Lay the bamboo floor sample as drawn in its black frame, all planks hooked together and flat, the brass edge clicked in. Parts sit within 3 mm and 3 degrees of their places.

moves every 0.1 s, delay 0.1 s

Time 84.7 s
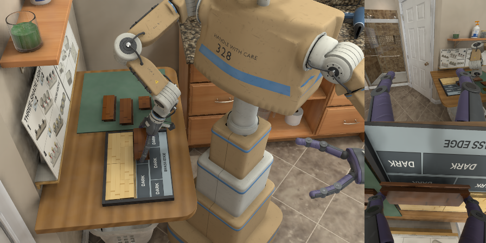C545 R464770483456590495511500401126t500414638i500585640e458673503 L574665377400507502501497600126t500575646i500426647e657691418

R505502495
R502500498
hold
hold
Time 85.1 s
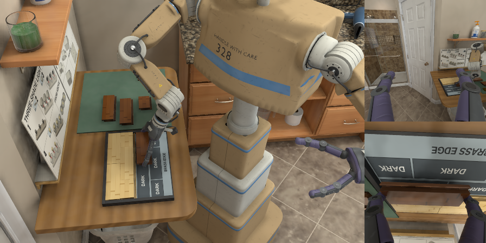C545 R465771481457590495511500401126t500414638i500585640e460674502 L573665377400507502501498600126t500575646i500426647e657691418

hold
R500499501
R500500501
R498503501
R495506501
R494507501
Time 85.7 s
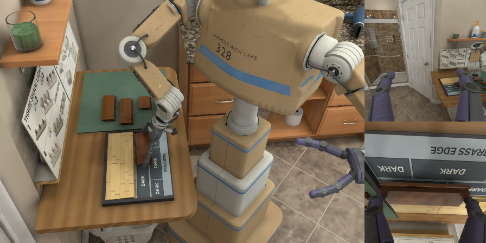C545 R465772481457590495511500401126t500414638i500585640e459674502 L573665377400507502501498600126t500575646i500426647e657691418

R494507501500501500500
R495506501
R496504501
R497503501
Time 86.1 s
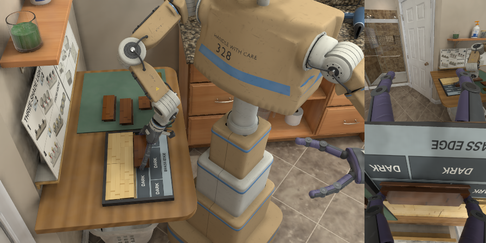C545 R462775481456590496511500401126t500414638i500585640e459676503 L573665377400507502501498600126t500575646i500426647e657691418

R499503501
R499502502
hold
hold
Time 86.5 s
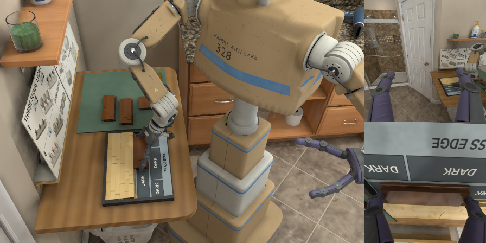C545 R462777481457590496511500401126t500414638i500585639e459677504 L573665377400507502501498600126t500575646i500426647e657691418

R499499501
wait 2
R499500501t500512506i500481508
R498501501t500499500i500500501
Rt500498498i500502498
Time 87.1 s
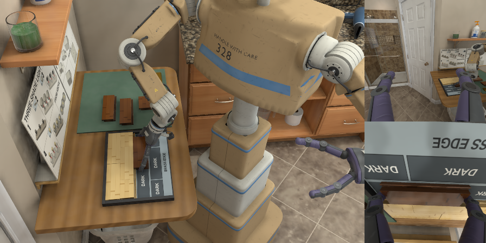C545 R462777481457590495511500401126t500412638i500586639e459677504 L573665377400507502501498600126t500575646i500426647e657691418

Rt500497497i500503497
R499500502t500494495i500506495
Rt500494495i500507495
Rt500497497i500504497
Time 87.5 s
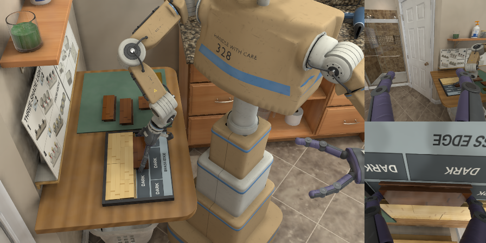C545 R461777481456590496510500401126t500406633i500592634e459677504 L573665377400507502501498600126t500575646i500426647e657691418

R501499501t500499500
R501498501t500505505i500494505
R500491501t500511509i500488509
R498482503499501500500t500513509
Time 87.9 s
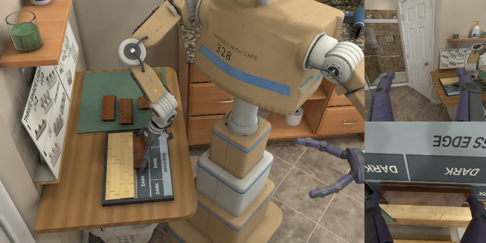C545 R461776481457590496511500401126t500410637i500588638e459676504 L573665377400507502501498600126t500575646i500426647e657691418

R494479511496505498500t500513508i500486508
R488480521492511495500t500503501i500493503e472481524
R483486529487518491500t500505502i500488504
R480491533483524487500t500501501i500497502
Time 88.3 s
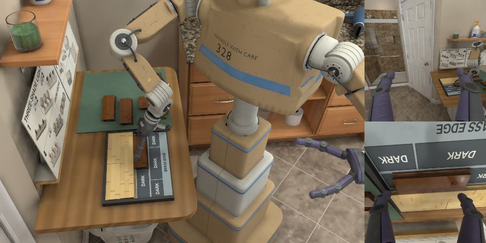C545 R457769488462592491495489401126t500420643i500576645e448669515 L573665377400507502502498600126t500575646i500426647e657692418

R479494535482527485500t500508504i500489502
R478494538483528484500t500510503i500486501
R477493539484528483500t500511501
R477493538485528483500t500509500i500489500
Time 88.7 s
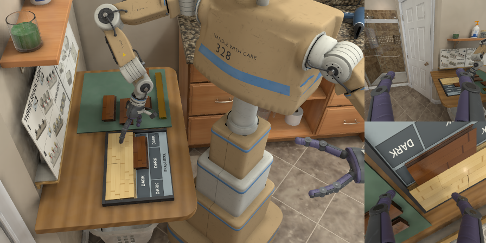C545 R448766503478596481452472417112t500432646i500561647e436665552 L573665378400507502502498600126t500575646i500426647e657691418

R477493537486528482500t500509500i500489500
R476494538487528481500t500508500i500489500
R476495538489528480500t500508500i500489500
R477495537490528480500t500508500i500489500
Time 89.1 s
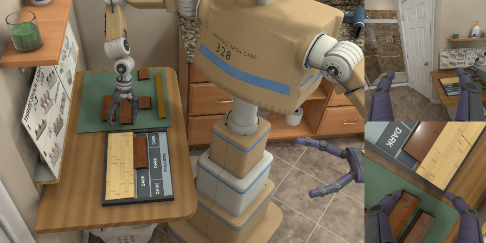C545 R438764518493595470417478449089t500443646i500548647e441660580 L573665378400507502502498600126t500575646i500426647e657691418

R479495534491528479500t500508500i500489500
R481497531492526479500t500508500i500495500
R480500532495519484500t500509500i500496500
R478502537497512489500t500509500
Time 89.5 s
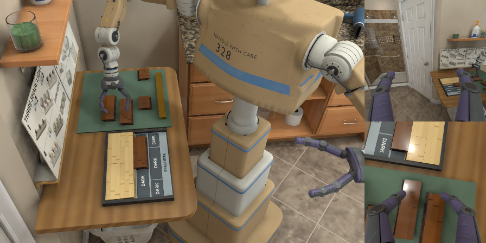C545 R430763532507591460401501484070t500453646i500539647e446657591 L573665378400507502502498600126t500575646i500426647e657691418

R479505538499505495500t500509500
R480508535t500505500i500487498
R487508524t500514498i500474494
R493505513t500501500i500502500
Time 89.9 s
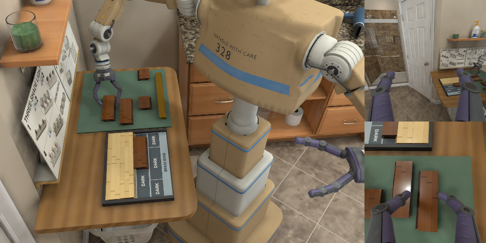C545 R421767545510590458401506488046t500464646i500527645e447658591 L573665378400507502502498600126t500575646i500426647e657691418

R497502506
R499500503
R500499502
hold
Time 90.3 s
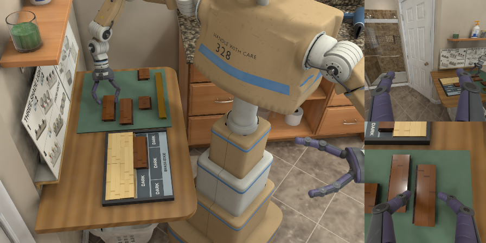C545 R420767547510591459401505488058t500462646i500537647e447659591 L573665378400507502501498600126t500575646i500426647e657691418

R501499501
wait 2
R501503499
R502508499500501500500
R501512499
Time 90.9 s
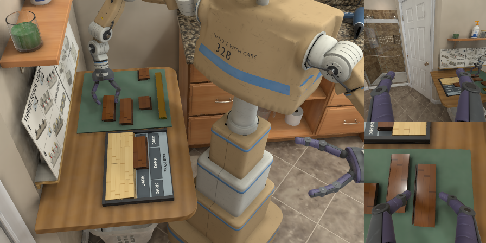C545 R420769547510591459401505489058t500462646i500537647e446660590 L573665378400507502501498600126t500575646i500426647e657691418

R501513500
R501512500
R501508500
hold
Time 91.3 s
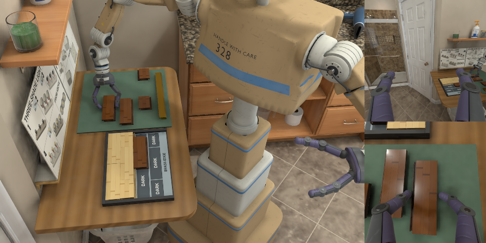C545 R420775546510591459401506489058t500462646i500537647e445663587 L573665378400507502501498600126t500575646i500426647e657691418

R501500501
hold
hold
Rt500512500i500488500
hold
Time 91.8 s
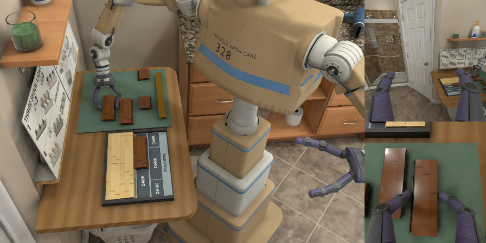C545 R420775546509591459401505489058t500462646i500537647e445663587 L573665378400507502501498600126t500575646i500426647e657691418

Rt500511500i500488500
Rt500505498i500492498
Rt500514495i500478493
Rt500522491i500465486
Rt500523492
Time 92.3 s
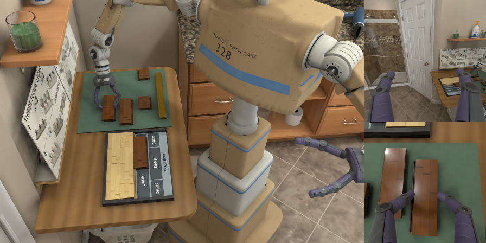C545 R420775546509591459401505489044t500470646i500531647e445663587 L573665378400507502501498600126t500575646i500426647e657691418

Rt500525492i500464486
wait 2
R501491500
R501481499
R503473494
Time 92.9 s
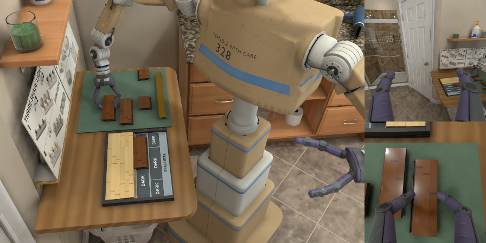C545 R420773546509591459401505489043t500471646i500531646e446661589 L573665378400507502501498600126t500575646i500426647e657691418

R507472486
R514479473499500501500
R519489461499500502500
R522495455499500503500
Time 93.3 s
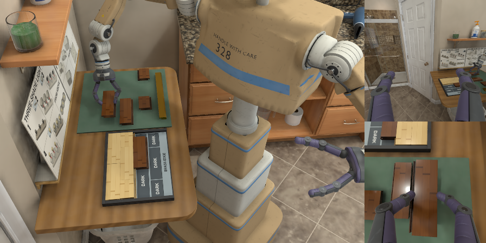C545 R424764538508591458401504489043t500471646i500531646e447658591 L573665378400507502501498600126t500575646i500426647e657691418

R523497452498500503500
R523498451498500502500e489505480
R524498452499500502500e487506474
R523498451499500503500e487508470
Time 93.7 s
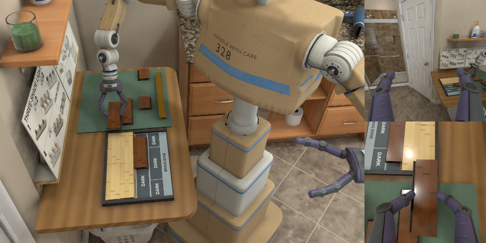C545 R434763517504590457401500489043t500471646i500531646e443660583 L573665378400507502501498600126t500575646i500426647e657691418

R524499452499500503500e488510468
R524498451498500503500e489511463
R523498452498500503500
R524498452
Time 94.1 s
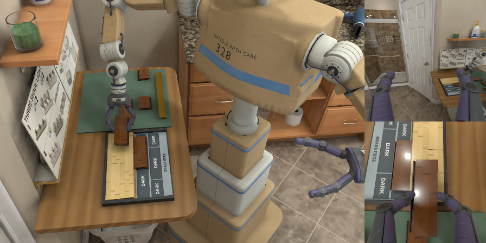C545 R443763497501589455401495490043t500471646i500531646e438665568 L573665378400507502501498600126t500575646i500426647e657691418

R524498451499500503500
R523498452499500503500
R524498450498500503500e503517454
R524498451499500503500e510528460
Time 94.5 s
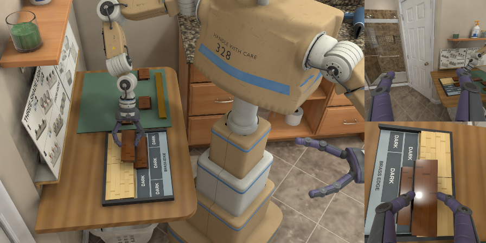C545 R453763475497589454401492490043t500471646i500531646e438671549 L573665377400507502501498600126t500575646i500426647e657691418

R524498452499500503500e516534463
R524500452499500503500e519531461
R523502452498500503500e522526459
R521505457e524524463
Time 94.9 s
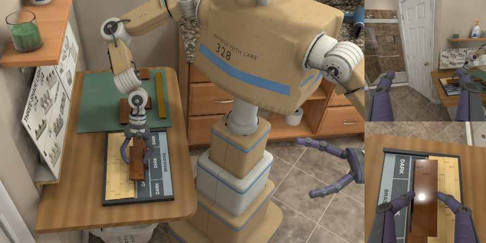C545 R463763454494588453401488490043t500471646i500531646e445683533 L573665377400507502501498600126t500575646i500426647e657691418

R517506464e524522471
R512506476e519517481
R506503487e513511489
R503501495e507507495
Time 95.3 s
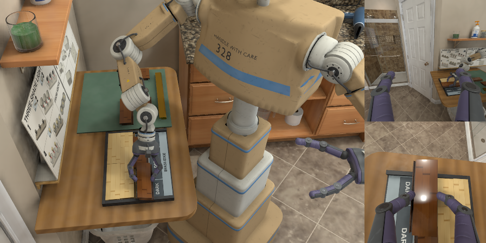C545 R470766440493588452401487490043t500471646i500531646e453691524 L573665377400507502501497600126t500575646i500426647e657691418

R501500499e505505498
Re504505500
R500498501
hold
